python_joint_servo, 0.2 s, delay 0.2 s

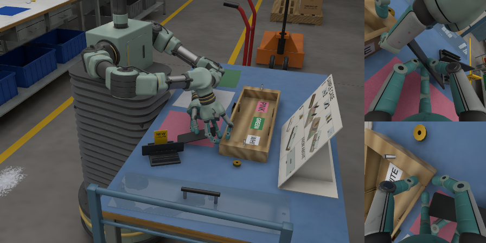R joints 100 40 -102 98 -126 82 30, 608 -206 61, 39 3 -92, -91 -14 -39, 32, tips 0 -24 147, 21 12 147, -21 12 146. L joints 63 11 -76 102 -156 50 -8, 513 -208 55, 39 -82 -43, -22 -53 82, 0, tips 0 10 147, 5 -5 146, -6 -4 146. Torso joints 265. Base. Camera 1042 -1383 831, -40 78 -49, 89 46 1
right.servo_j([1.738, 0.695, -1.788, 1.710, -2.206, 1.433, 0.518])
right.gripper.move(0.032)
right.move_thumb(0.000, -0.024, 0.147)
right.move_index(0.021, 0.012, 0.147)
right.move_middle(-0.021, 0.012, 0.146)
left.servo_j([1.097, 0.189, -1.331, 1.782, -2.724, 0.871, -0.141])
left.gripper.move(0.000)
left.move_thumb(0.000, 0.010, 0.147)
left.move_index(0.005, -0.005, 0.146)
left.move_middle(-0.006, -0.004, 0.146)
torso.move(0.265)
base.move(0.000, 0.000, 0.000)

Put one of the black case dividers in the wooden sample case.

right.servo_j([1.822, 0.704, -1.773, 1.619, -2.116, 1.488, 0.368])
right.move_index(0.021, 0.012, 0.146)
left.servo_j([1.117, 0.243, -1.316, 1.885, -2.730, 0.931, -0.123])
left.gripper.move(0.012)
left.move_thumb(0.000, -0.010, 0.135)
left.move_index(-0.014, 0.010, 0.131)
left.move_middle(0.012, 0.011, 0.131)
